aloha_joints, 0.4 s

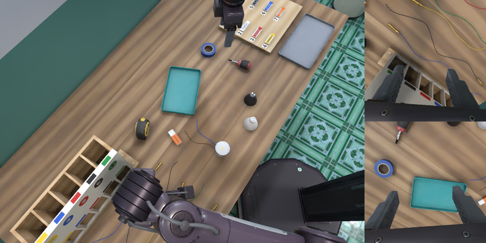R joints -15 112 2 106 -68 17 109, 403 -463 273, 1 2 -100, -5 100 2, 74. L joints 45 -17 -7 66 -16 -105 30, 635 14 262, 11 -7 -99, 3 100 -7, 59. Torso joints 823. Camera 527 72 898, 2 -37 -93, -100 2 -3
[0.777, -0.289, -0.127, 1.147, -0.286, -1.835, 0.531, 0.53, -0.271, 1.947, 0.027, 1.844, -1.193, 0.293, 1.905, 0.67, 0.823]

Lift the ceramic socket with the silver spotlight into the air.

[0.755, -0.278, -0.153, 1.181, -0.301, -1.821, 0.526, 0.49, -0.255, 1.939, 0.017, 1.847, -1.194, 0.295, 1.893, 0.67, 0.823]
